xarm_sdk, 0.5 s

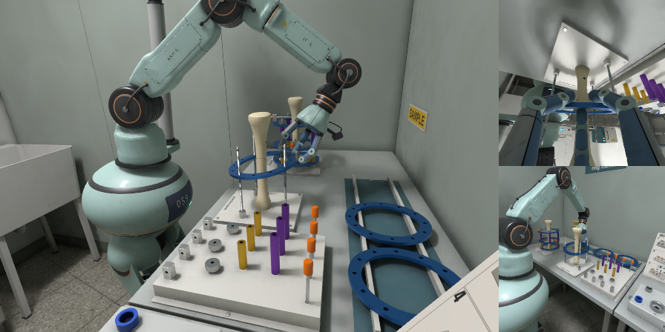R 436 29 120, -50 -29 -82, 8 -95 29, 26, tips 0 -20 147, 18 10 147, -19 11 147. Base. Camera 544 -685 349, -29 90 -33, 96 29 -6
arm.set_servo_cartesian([436.2, 29.4, 120.4, 160.6, 30.1, -5.5])
arm.set_gripper_position(155)
arm.move_thumb(0.0, -20.2, 146.8)
arm.move_index(18.0, 10.5, 146.9)
arm.move_middle(-18.9, 10.7, 147.0)
base.move(0.0, 0.0, 0.0)

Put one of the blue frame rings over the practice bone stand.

arm.set_servo_cartesian([436.5, 29.3, 38.8, 160.7, 29.9, -5.4])
arm.move_thumb(0.0, -21.2, 146.8)
arm.move_index(18.0, 10.6, 146.9)
arm.move_middle(-18.1, 10.2, 146.7)
base.move(-0.1, 0.1, 0.0)
